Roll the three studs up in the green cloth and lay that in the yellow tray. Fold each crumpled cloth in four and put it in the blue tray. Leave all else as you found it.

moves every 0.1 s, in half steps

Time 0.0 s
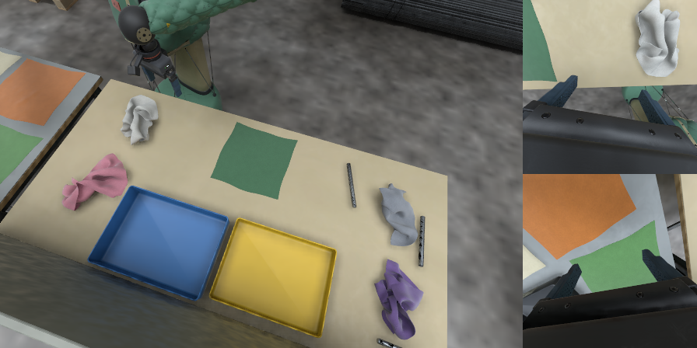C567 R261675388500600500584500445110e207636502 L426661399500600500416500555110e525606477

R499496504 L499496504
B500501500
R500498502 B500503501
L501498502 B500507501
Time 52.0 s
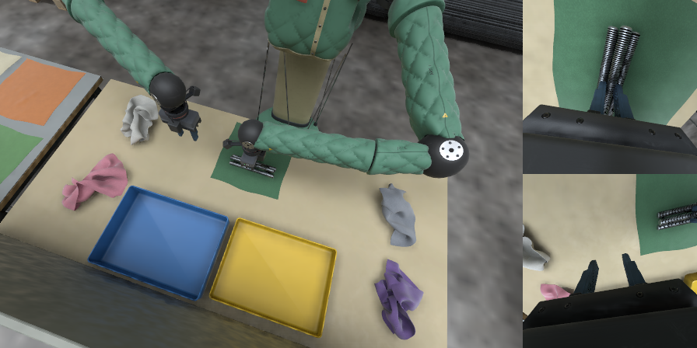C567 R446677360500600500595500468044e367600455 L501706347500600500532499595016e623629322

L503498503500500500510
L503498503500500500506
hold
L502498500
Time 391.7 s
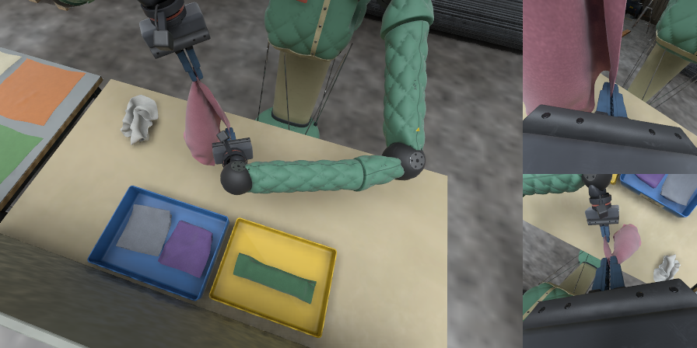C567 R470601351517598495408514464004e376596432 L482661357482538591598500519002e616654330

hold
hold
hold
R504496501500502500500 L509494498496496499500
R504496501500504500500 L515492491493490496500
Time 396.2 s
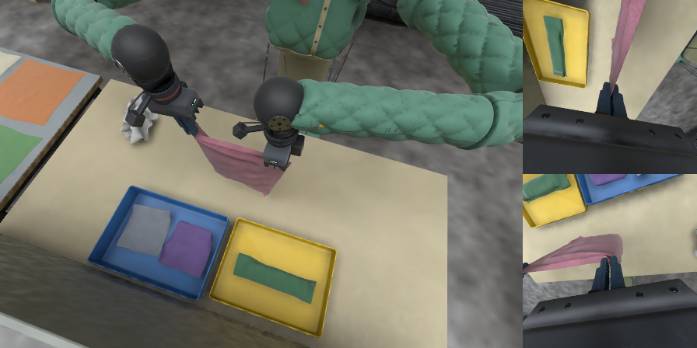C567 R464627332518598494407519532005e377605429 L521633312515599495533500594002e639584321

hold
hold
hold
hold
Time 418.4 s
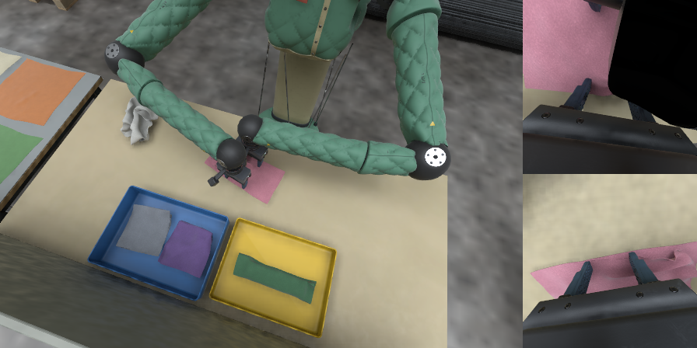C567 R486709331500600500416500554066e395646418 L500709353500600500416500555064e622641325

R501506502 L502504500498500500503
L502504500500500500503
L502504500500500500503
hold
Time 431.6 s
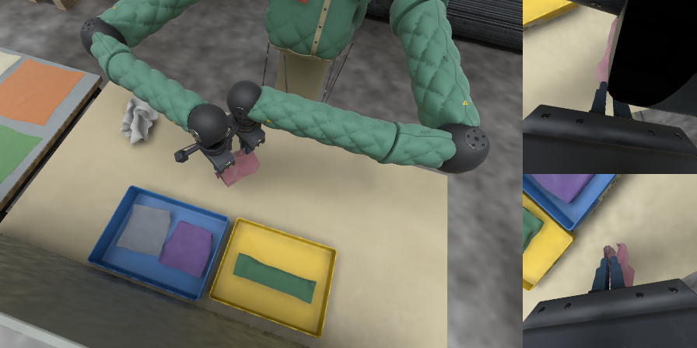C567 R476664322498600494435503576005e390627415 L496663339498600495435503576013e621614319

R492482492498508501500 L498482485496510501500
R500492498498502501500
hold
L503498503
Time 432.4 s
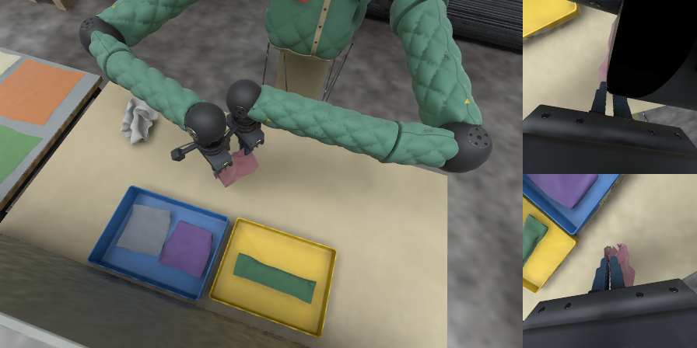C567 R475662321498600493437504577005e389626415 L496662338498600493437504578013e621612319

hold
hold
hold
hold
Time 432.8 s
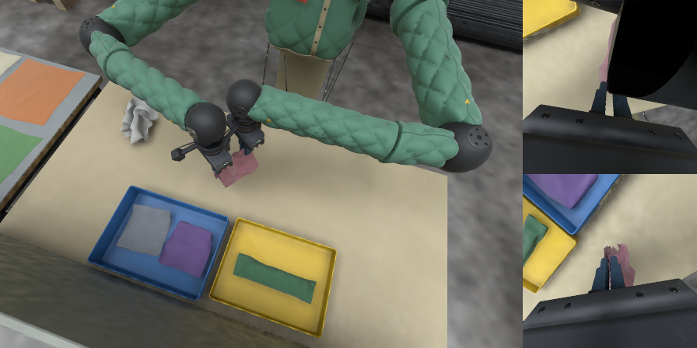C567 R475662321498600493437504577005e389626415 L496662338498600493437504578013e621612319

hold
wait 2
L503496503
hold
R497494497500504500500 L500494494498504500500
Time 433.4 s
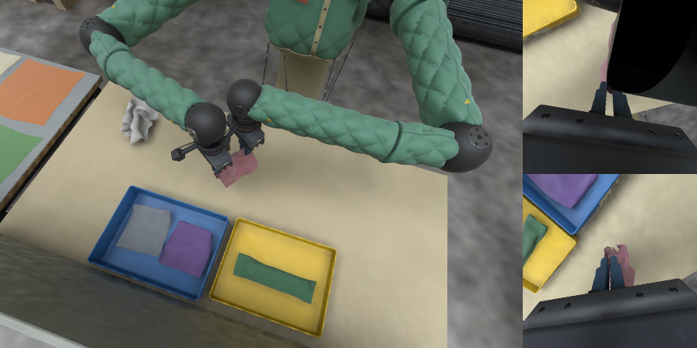C567 R475662321498600493437504577005e390626415 L496662338498600493437504578013e621612319

R485486484496514501500 L492488473496514501500
R472478470494524500500 L485480455494522500500
R466474463492530500500 L480474441492528500500
R463476460490532499500 L477474434490532499500e482478498
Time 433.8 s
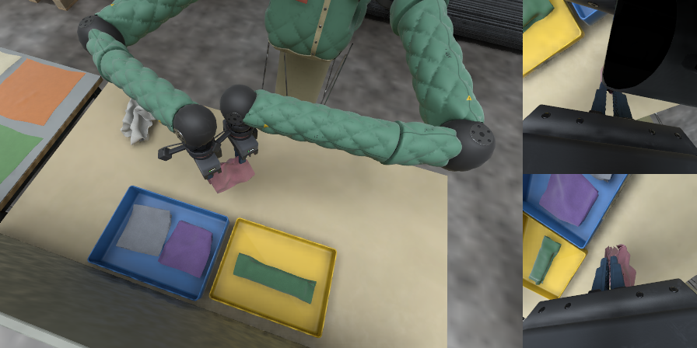C567 R468658315496599489452508588005e389625415 L492658327496599489452508587012e619609318

R461478459488532499500 L478478433490532499500e482476498
R464482462490530499500 L477484434490530499500
R466486463490528499500 L477488436490528499500
R468488463490526499500 L476490438490528499500
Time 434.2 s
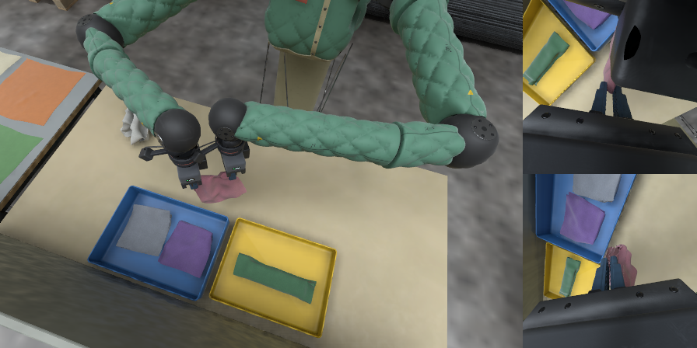C567 R460656306494598483473515595005e389624415 L486656313494598483473515595012e616604318

R468492465490526498500 L474492442490526498500
R470494465490526498500 L472492441490524498500
R468494463490524498500 L472492441490524498500e467492500
R472494464492522498500 L474494442490522498500e467490500
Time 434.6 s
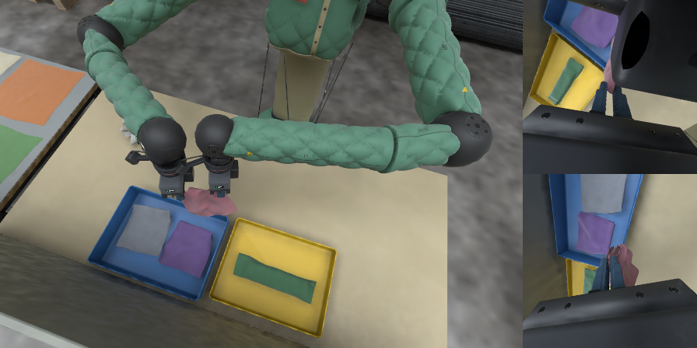C567 R452655298493597478492522597004e389624415 L479655300493597478492521597012e611602318

R472496462492522498500e512502485 L472496441490522498500
R473498460492520498500 L474500442492522498500
R473494458490520498500 L474494440492520498500
R477502461493520496500 L475504442492518498500
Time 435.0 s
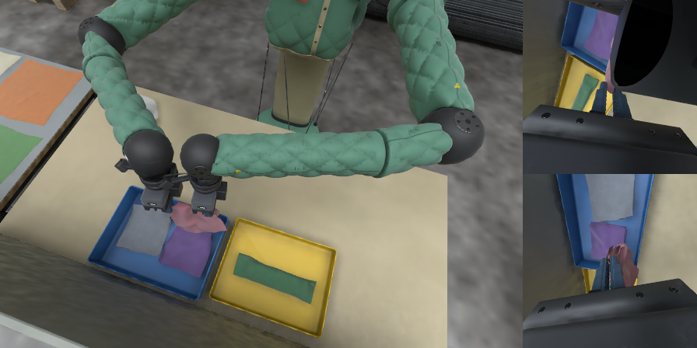C567 R446656289491596473508527596004e390624413 L472655286491596474508526596012e604599318

R477498459493518496500 L474500442492516498500
R478500457492516498500 L474502442492516498500
R476502457492516498500 L475502442492516498500
R476504455494514499500 L475504442492514498500
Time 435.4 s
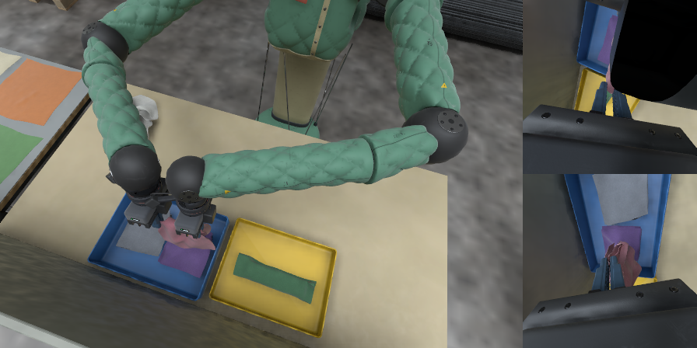C567 R440656279490595470520531593004e393625410 L466656273490595471520531593012e597600319

R479506453494514499500 L475506442492514498500
R479508451492514498500 L476510440492514498500
R477510451492512498500 L476514440494512499500e435516510
R479514451494508499500 L477516443494508499500e435514512
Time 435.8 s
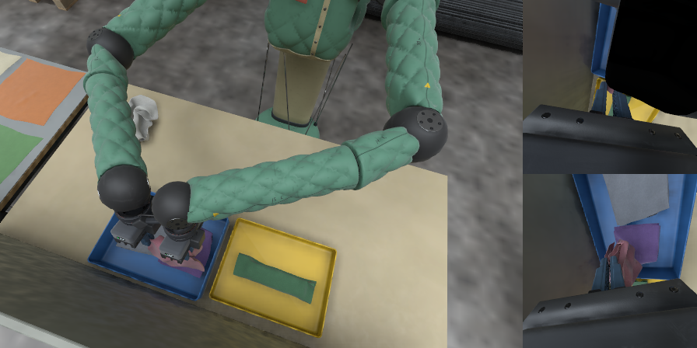C567 R434659268489594467529535589004e397626405 L460659260489594468530534589012e588601320

R480518448496504501500e539504460 L477518443494504500500
R482524448496502501500e541504459 L481524446
R486524451496500501500 L484528450496500501500
R489524462496500501500 L489528462
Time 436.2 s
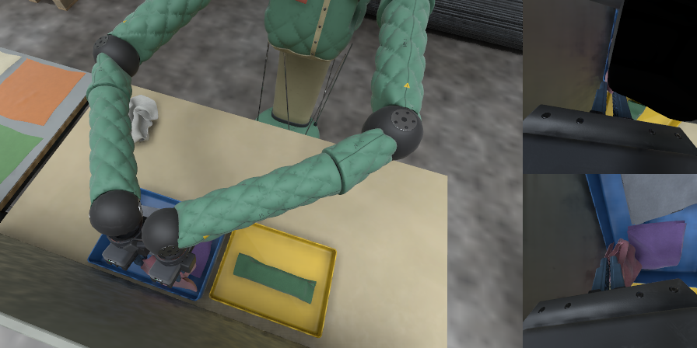C567 R430666256488593465530537588004e403627399 L455665248488593466531536588012e578603322

R497510481 L496512483
R500498498
hold
L503496503500500502500
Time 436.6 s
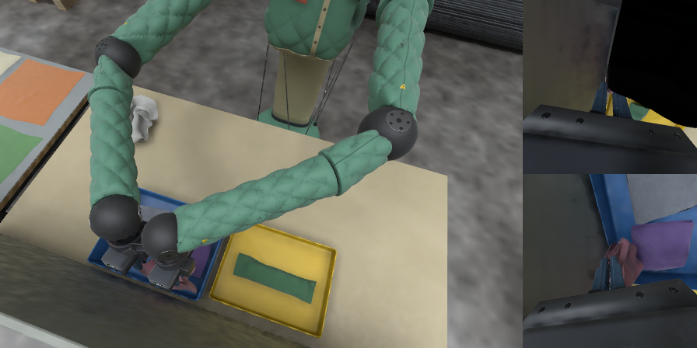C567 R430666255488593464530538588004e404627398 L455666247488593465531537588012e576604323

hold
L502498500
hold
hold
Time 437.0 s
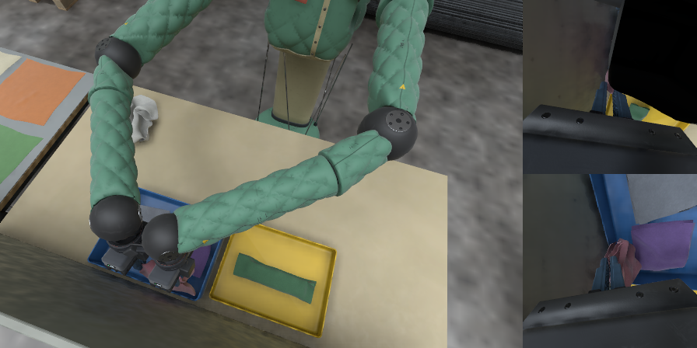C567 R429667255488593464530538588004e404627398 L455667246488593465530537588012e576605323

hold
L503494503
hold
hold
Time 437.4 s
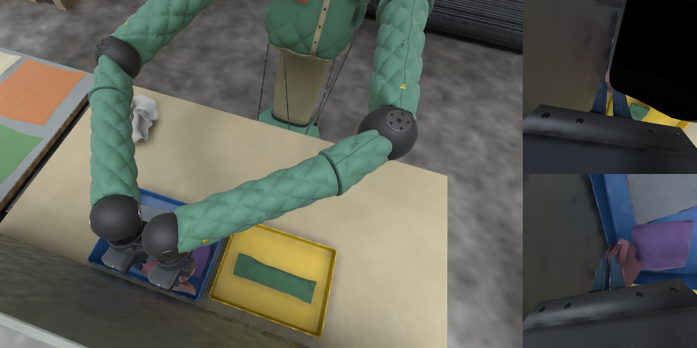C567 R429666255488593464530538588004e404627398 L455666246488593465530537588012e576605323

hold
hold
hold
hold
R494504492493500502500 L493504494493500502500
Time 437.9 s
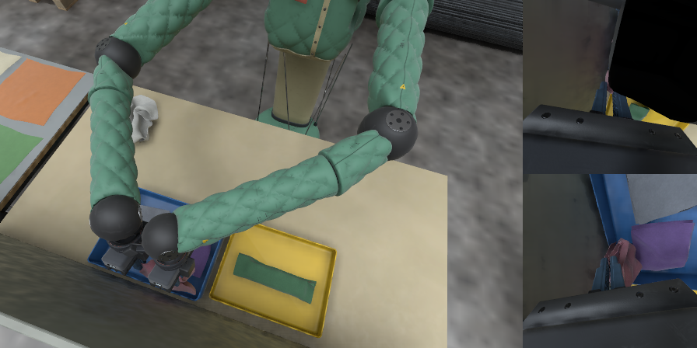C567 R429667255488592464530538587004e404627398 L455666246487593464530538587012e576605323

R485512486488500505500 L485512486488500505500
R488522491491500504500 L488522491491500504500
R496524501 L496524501
R505524514 L505524514
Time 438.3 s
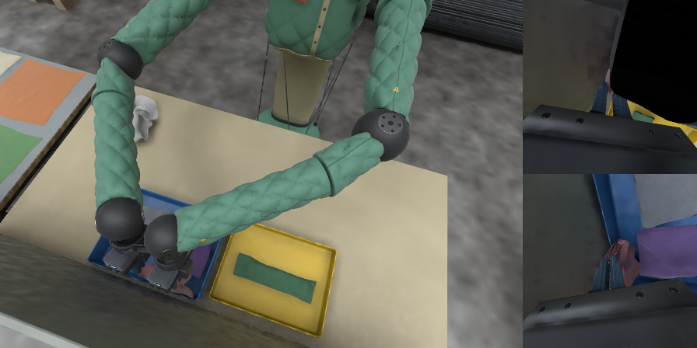C567 R427672253486590459529543585004e404630399 L452671244486590460530543585012e574608324

R511518523500500500500 L510518525
R513518536502500499500 L515518537502500499500
R518518544505500497500 L518516544507500498500
R516518543507500498500 L516518543507500498500
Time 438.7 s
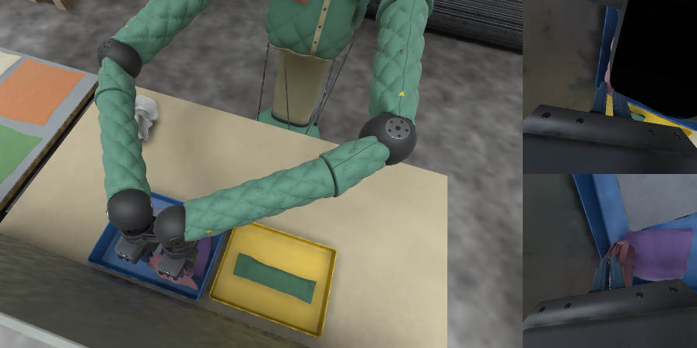C567 R429677261487591461530541586004e401634404 L455676252487591462530541586012e579610322

R515522539509500498500 L514522541507500498500e493522504
R515526537509500498500 L513526536509500498500e491518504
R515526537507500498500e504514501 L513524536509498498500e491522502
R513526536507500498500 L515526537509500498500
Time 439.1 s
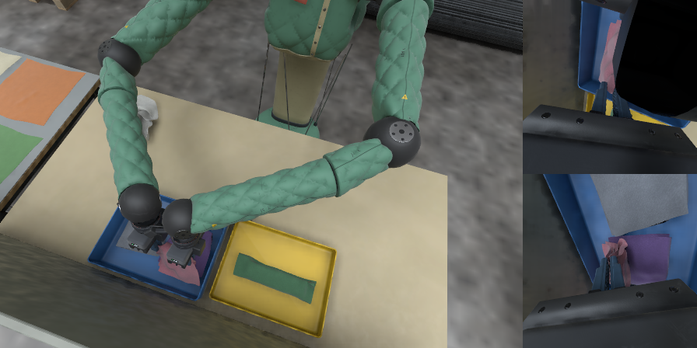C567 R432683269488593466531536588004e398636408 L457683260488594467530535589012e582612322

R513520536507500498500 L515524539507500498500
R515526537509500498500 L515528537507500498500
R514528534507500498500 L513528536507500498500
R514530534507500498500 L514528534507500498500
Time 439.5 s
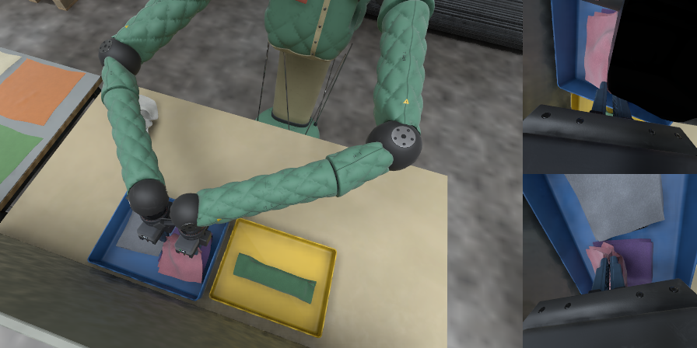C567 R435690276490595471531531590004e397639411 L460689268490595471531530590012e586616322

R514528534507500498500 L514528534507500498500
R514528534507500498500 L514528534507500498500
R512526534507500498500 L512528534507500498500e492520506
R512526534 L514528534
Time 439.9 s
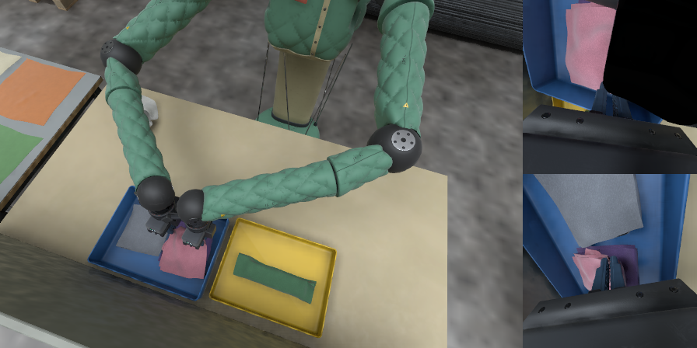C567 R437696283491597475532526591004e395642415 L462695274492597476532526591012e588619322

R514528533504500499500 L514526533504500499500
R513526530506500500500 L513524530506500500500
R510520525504500499500 L511518523504500499500
R507508514502500499500 L507510514
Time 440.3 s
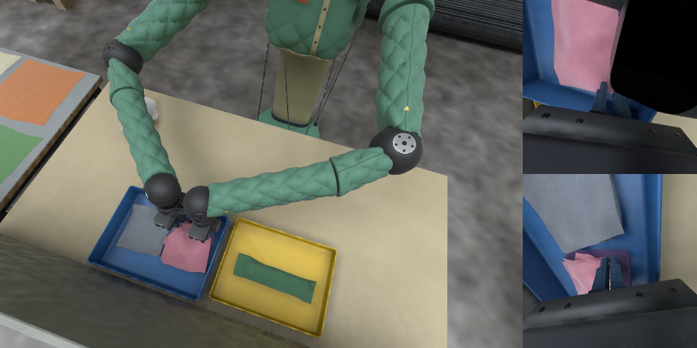C567 R439702289492597479532523592004e394645418 L465701280492597479532523592012e590622322

R502500507 L502502507
hold
hold
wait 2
R500482492 L500482494
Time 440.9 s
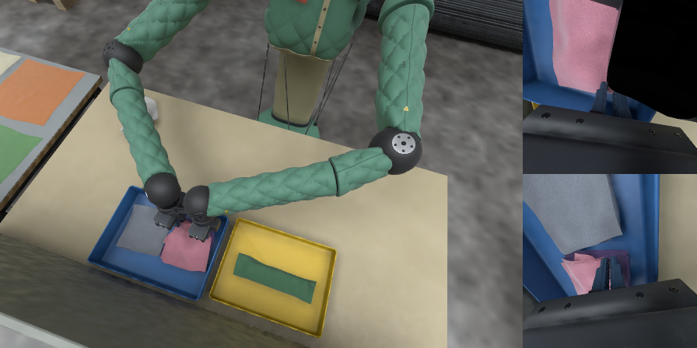C567 R439702289493597479532522592004e394645418 L464702280493597479532523592012e590623322

R498466483 L498466485502500500500
R497452479502500500500 L495452478
R496448476e517476465 L496448476
R494446474502500499500 L494446474500500498500
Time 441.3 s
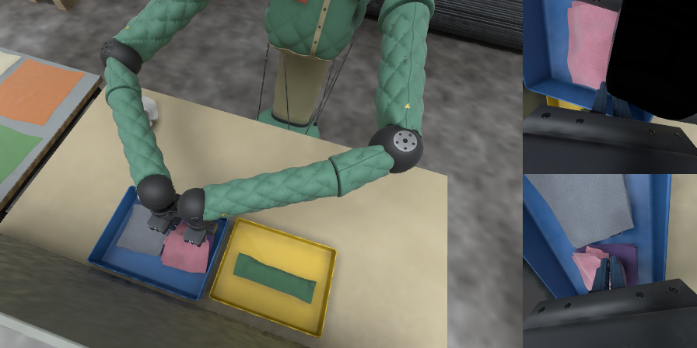C567 R438694285493598480532521592004e395641414 L463693276492598480532522592012e589619322

R494448474 L494450476502500499500
R494452474502500500500 L494454474
R493452471502500500500 L493452471502498500500e459486506
R494452474502500499500 L494452474502500499500e455484507
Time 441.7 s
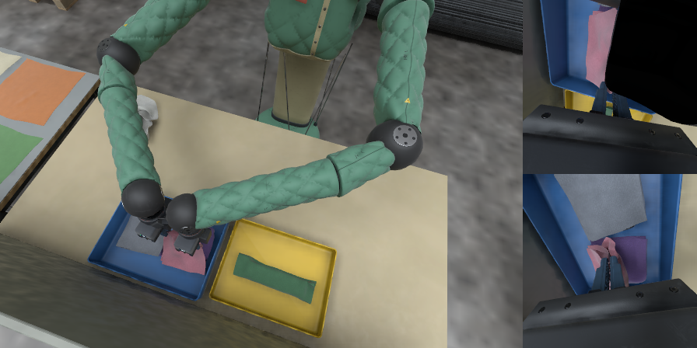C567 R436685279493598481532520593004e398636409 L461685270493598481532520593012e585614322

R496452476504500499500 L496452476504500499500e455488507
R496450483504500499500 L498452483504500499500e459486506
R500452492507500498500 L500450492505500497500
R505444503509500498500 L503444505509500496500
